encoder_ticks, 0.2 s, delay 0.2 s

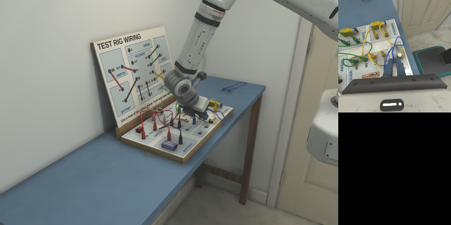R joints -19 56 101 135 -56 -25, 535 26 881, -12 -65 -75, -99 17 1, 11. Torso joints 613. Base. Camera 138 908 1346, 48 -77 -43, -85 -53 0
1833,2685,3201,3589,1415,1766,11,613,0,0,2048

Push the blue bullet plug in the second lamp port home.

1855,2689,3188,3575,1415,1752,0,613,0,0,2048
